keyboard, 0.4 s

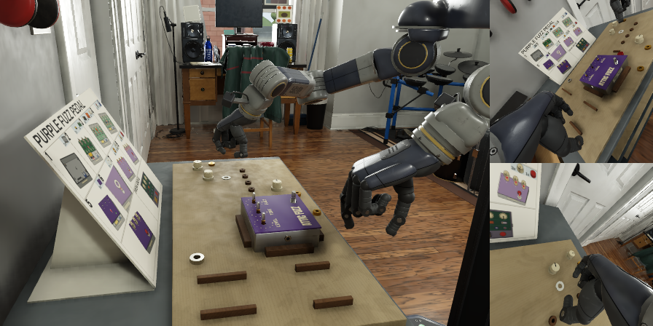R -35 325 942, 0 100 -3, -71 3 70, 22, tips 16 21 106, 17 72 108, 7 44 74, -10 41 66, -22 39 59. L 188 272 496, -2 100 1, 97 3 -25, 28, tips 15 -17 124, 15 -76 125, 6 -43 74, -10 -40 66, -21 -39 59. Base. Camera 405, 0 34 94, 100 -1 0

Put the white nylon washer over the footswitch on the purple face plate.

R> a8 f39 w12 e4 l1 x10 thumb 1 4 -1 index 0 -4 -2 middle 0 0 -2 little 1 0 -1 L> d1 f1 s1 x1
